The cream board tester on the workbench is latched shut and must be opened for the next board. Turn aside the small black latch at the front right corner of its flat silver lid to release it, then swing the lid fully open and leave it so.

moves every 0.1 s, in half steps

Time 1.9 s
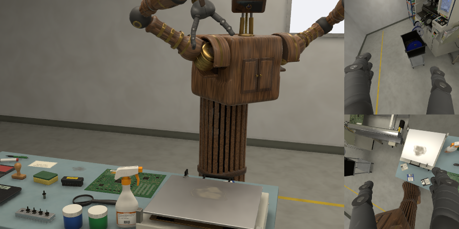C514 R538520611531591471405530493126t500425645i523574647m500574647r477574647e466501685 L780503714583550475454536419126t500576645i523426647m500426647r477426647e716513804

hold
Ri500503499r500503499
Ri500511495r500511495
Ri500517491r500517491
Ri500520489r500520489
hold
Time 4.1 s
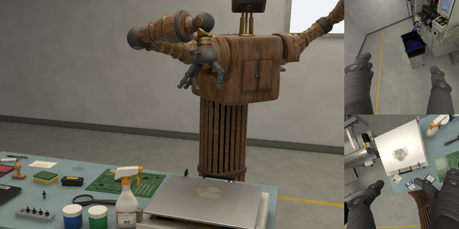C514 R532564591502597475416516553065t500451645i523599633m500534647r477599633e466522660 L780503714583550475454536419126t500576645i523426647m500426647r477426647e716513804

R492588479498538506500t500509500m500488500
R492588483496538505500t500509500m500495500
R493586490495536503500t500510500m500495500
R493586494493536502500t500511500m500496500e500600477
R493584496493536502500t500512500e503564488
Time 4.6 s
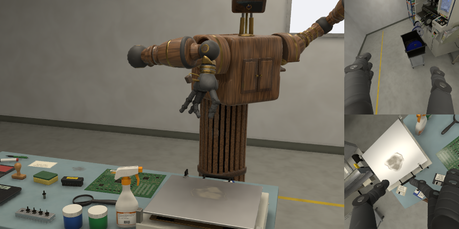C514 R530589587490596472439516578043t500464645i523599633m500524647r477599633e466541653 L780503714583550475454536419126t500576645i523426647m500426647r477426647e715513804

R492580498492536500500t500512500m500498500
R494576505490536499500t500504499i500503497m500492498r500503497e501518498
R495574509490536499500t500514496i500501499m500478492r500501499e498478499
R494570513490536497500t500504499i500504496m500496499r500504496e506450495 Le502504499
R494568513488536497500t500514496i500502498m500488495r500502498e513430485
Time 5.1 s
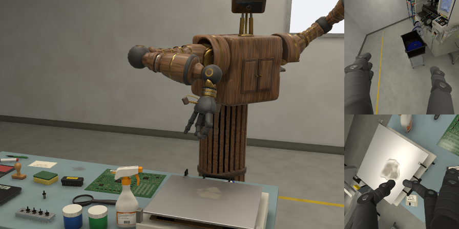C514 R528610588481593469469525592017t500477644i523597634m500511643r477597634e467541652 L780503714583550475454536419126t500576645i523426647m500426647r477426647e715513804

R496566515489534495500t500499501m500513504e523440479
R497562518489534495500e522452475
R494558519487536494500t500495502i500503498r500503498e524462474
R493556523487534494500e529468471
R493552525487534494500i500504497r500504497e530472469
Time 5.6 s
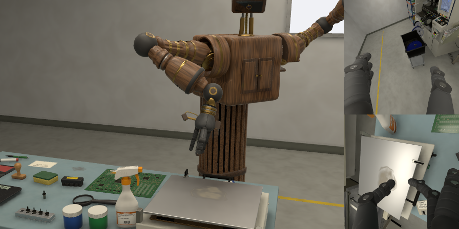C514 R526626594474590465500536593029t500476644i523598633m500522646r477598633e474528645 L780503714583550475454536419126t500576645i523426647m500426647r477426647e715513804

R492548527485534494500i500505496r500505496e535478466
R493540525487532494500e534482470
R493534523490526493500e529490473
R495526517491520495500e523492479
R496516513493514496500e519496485
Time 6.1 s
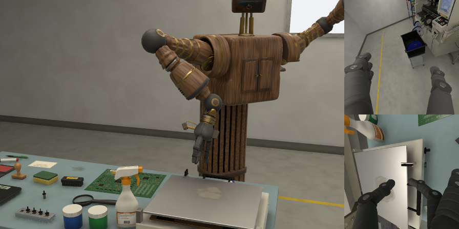C514 R524636599470587462524546585029t500476645i523602629m500522646r477602629e483524637 L780503714583550475454536419126t500576645i523426647m500426647r477426647e716513804

R498508508497510497500e509498492
hold
hold
hold
R498502501
R497514503499498502500
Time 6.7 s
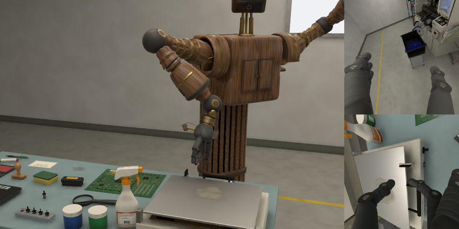C514 R524637600470587462528546584029t500476645i523603629m500522646r477603629e484524636 L780503714583550475454536419126t500576645i523426647m500426647r477426647e716513804

R495528503499498504500
R493540504497498503500
R492546506497498503500
R490542505
R490534505
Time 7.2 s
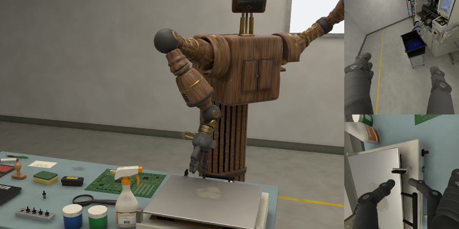C514 R522647601468586460525549584029t500476645i523603629m500522646r477603629e496524626 L780503714583550475454536419126t500576645i523426647m500426647r477426647e716513804

R486524506502500501500
R481514507503500503500
R481506507
R481502507501500502500
R477502506501500504500
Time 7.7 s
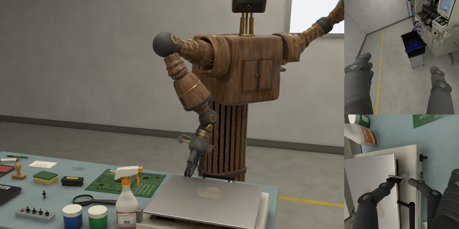C514 R519651602467586461523548585029t500476645i523603629m500522646r477603629e494527627 L780503714583550475454536419126t500576645i523426647m500426647r477426647e716513803

R471502508498502506500
R466502511t500499501
R469502512498504501500
R480500513
R492498514
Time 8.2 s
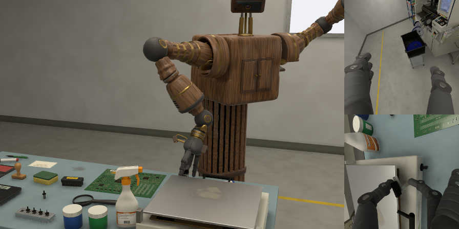C514 R512651605464584460522549584031t500474646i523603629m500522646r477603629e484532633 L779502714583549475454536419126t500576645i523426647m500426647r477426647e716513804

R500498515
R504498514500502500500t500502499
R504498514t500503499
R503498511
R504492501498500499500t500505499
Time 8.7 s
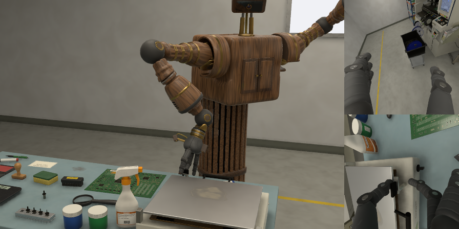C514 R512651607463584461523549584033t500472646i523603629m500522646r477603629e482534635 L780503714583550475454536419126t500576645i523426647m500426647r477426647e716513803

R508484494496498499500
R529476492493496496500t500506498
R552472494492494491500t500505498
R573478498494490486500
R585490500497486480500t500502499
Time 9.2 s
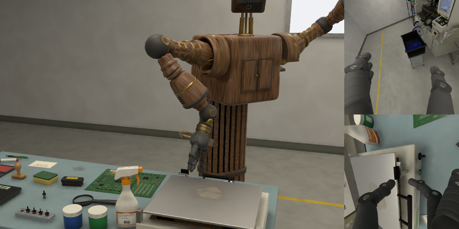C514 R523646605471584455523552582028t500477644i523603629m500522646r477603629e489527630 L780503714583550475454536419126t500576645i523426647m500426647r477426647e716513804

R587504494502486478500t500499501
R581514488507486475500t500498501
R564524479510486474500
R547530474511488476500
R531532473514492481500t500499500
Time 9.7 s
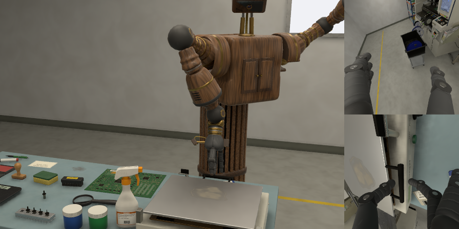C514 R543650602495591458522542588029t500476645i523603629m500522646r477603629e510520620 L780503714583550475454536419126t500576645i523426647m500426647r477426647e716513803

R519530476512496487500t500503500m500497500
R513524483509498492500t500504500m500496500
R509518492m500496500
R505508497501498498500t500504500m500496500
Rt500504500m500496500
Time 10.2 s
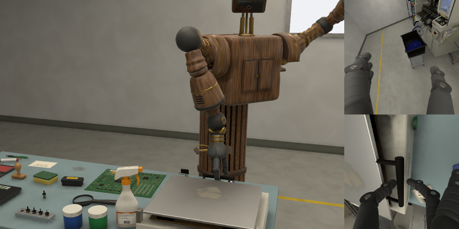C514 R547657598502593464523534591021t500480645i523603629m500519646r477603629e517521618 L780503714583550475454536419126t500576645i523426647m500426647r477426647e716513803

R498498499t500504500m500496500
Rt500504500m500496500
Rt500504500m500496500
R500500500t500504500m500496500
Rt500504500m500496500
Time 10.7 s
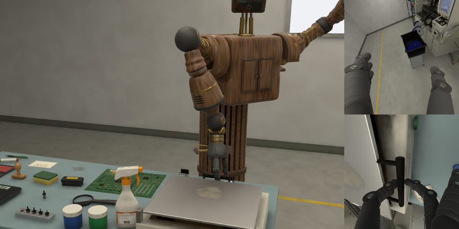C514 R547656598502593464523534591010t500485645i523603629m500513646r477603629e516521618 L780503714583550475454536419126t500576645i523426647m500426647r477426647e716513803

Rt500504500m500496500
Rt500504500m500496500
Rt500504500m500496500
Rt500504500m500495500
R500498500t500504500m500495500
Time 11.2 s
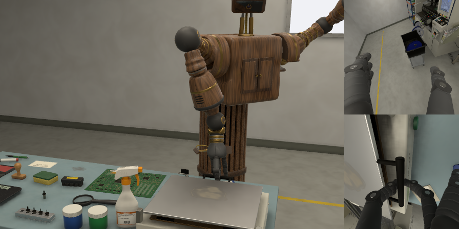C514 R547656598502593464523534591000t500490645i523603629m500508646r477603629e516521618 L780503714583550475454536419126t500576645i523426647m500426647r477426647e716513803

R500486500498500499500t500502499m500496498
R499472498496500501500t500504498i500495505m500493496r500495505
R497454495489502501500t500502499i500494505m500497498r500494505
R496436491480504503500t500511494i500494505m500479488r500494505
R495412488478506504500t500520488i500494505m500463474r500494505
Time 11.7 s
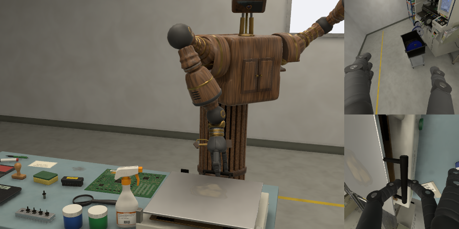C514 R546648596501590457524542588000t500493644i523598633m500511648r477598633e508518622 L780503714583550475454536419126t500576645i523426647m500426647r477426647e716513804

R494398484477506506500t500525483i500494505m500456466r500494505
R492396477482506505500t500522485i500493505m500461470r500493505
R491398472486506504500t500522486i500495503m500461471r500495503
R490400468490506505500i500497502r500497502
R488402463492506506500i500496503r500496503
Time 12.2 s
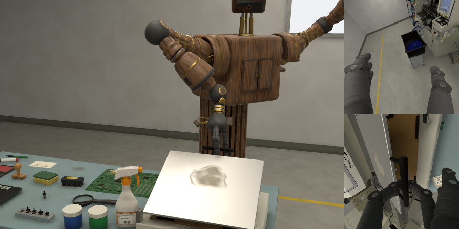C514 R544621589494583444526555579000t500498640i523590639m500506646r477590639e485515638 L779503714583550475454536419126t500576645i523426647m500426647r477426647e716513804

R486404456492506506500i500494503m500461469r500494503
R485408452493504502500i500496502m500460469r500496502
R483412445494504500500i500499500m500459468r500499500
R478418439494504498500i500497501r500497501
R478420433497502497500i500495502r500495502
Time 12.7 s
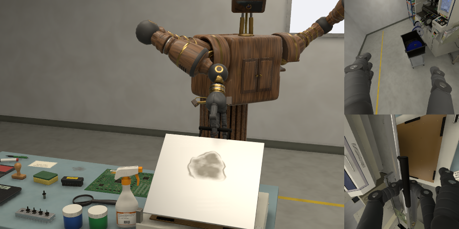C514 R539597575491579440528560575000t500499640i523585642m500507647r477585642e476516648 L780503714583550475454536419126t500576645i523426647m500426647r477426647e716513804

R477426429498500493500
R475430422498498491500i500495502r500495502
R474442417496498491500t500519488
R473448415497500489500t500509494i500504498m500470479r500504498
R471452413498500487500t500488502i500513493m500497494r500513493
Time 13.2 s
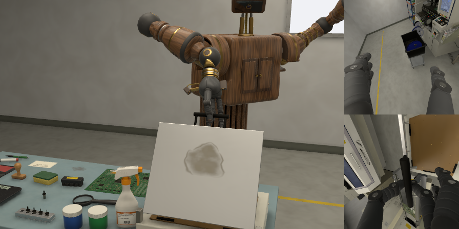C514 R532581554497579439533559574000t500499640i523579644m500508647r477579644e479507649 L780503714583550475454536419126t500576645i523426647m500426647r477426647e716513804

R470456408496500486500t500476504i500519489m500518499r500519489
R468462408495502488500t500475505m500522500
R467468405493504490500t500478504i500512491m500522501r500512491
R468472403490506491500i500507494m500513500r500507494
R465478405492508491500
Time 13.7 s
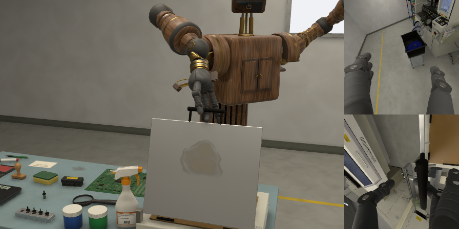C514 R524571528504575434541559570045t500473645i523600632m500536646r477600632e492499642 L780503714583550475454536419126t500576645i523426647m500426647r477426647e716513803

R465482405494510492500t500497500m500499500
R465488406496512493500m500494500
R465494411496514491500m500491500
R468498416495516490500m500489500
R468500422493518490500m500489500
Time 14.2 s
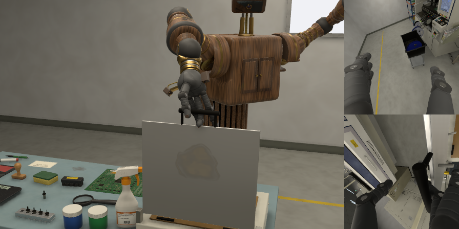C514 R515568504502572431553558562047t500471645i523602629m500535646r477602629e510504627 L780503714583550475454536419126t500576645i523426647m500426647r477426647e716513803

R473502436491516489500m500490500
R478504448492512491500m500490500
R482502461495508494500
R489502474497506497500m500492500
R497500495
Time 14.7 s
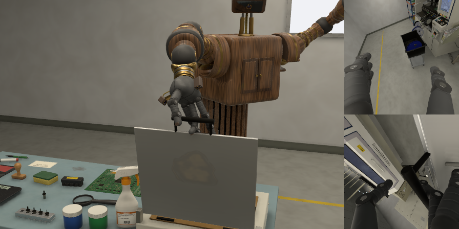C514 R510570491500568427562557553040t500471645i523602629m500528647r477602629e519518618 L780503714583550475454536419126t500576645i523426647m500426647r477426647e716513804

R504498516
R509494540
R516494561m500498499
R524490574505496497500t500493500m500509500
R529486581512492495500t500485500m500520500
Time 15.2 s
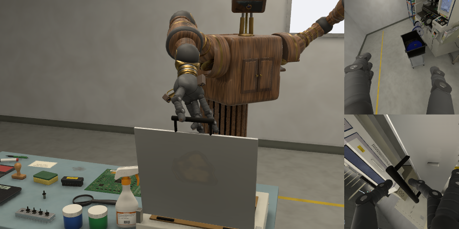C514 R513569502500569427562557554036t500470645i523602629m500524646r477602629e510505627 L780503714583550475454536419126t500576645i523426647m500426647r477426647e716513803

R527482579521488492500
R524480569528486489500
R521480556526486491500m500506500
R519480543516488494500
R514484529509494496500
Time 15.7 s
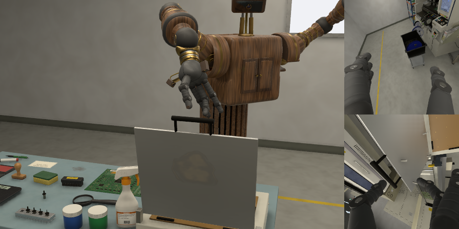C514 R520564519513580442559541570068t500456645i523602629m500542647r477602629e500498636 L780503714583550475454536419126t500576645i523426647m500426647r477426647e716513804

R506492514504498499500
R501498504
hold
hold
hold
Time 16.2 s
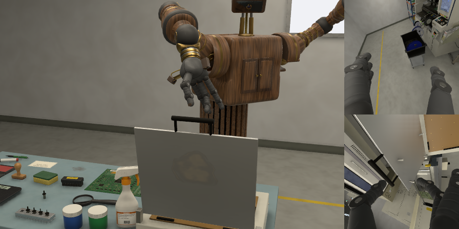C514 R521563521514581443558540571069t500456645i523602629m500542647r477602629e500498637 L780503714583550475454536419126t500576645i523426647m500426647r477426647e716513803

hold
hold
hold
hold
hold
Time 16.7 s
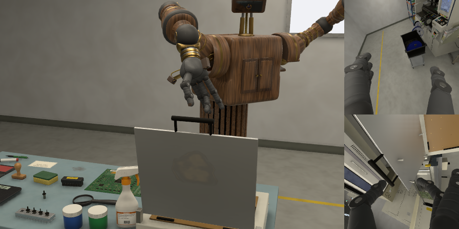C514 R521563521514581443558540571069t500456645i523602629m500542647r477602629e500498637 L780503714583550475454536419126t500576645i523426647m500426647r477426647e716513803

hold
hold
hold
hold
hold
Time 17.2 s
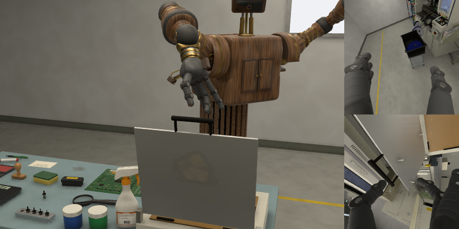C514 R521563521514581443558540571069t500456645i523602629m500542647r477602629e500498637 L780503714583550475454536419126t500576645i523426647m500426647r477426647e716513803

done
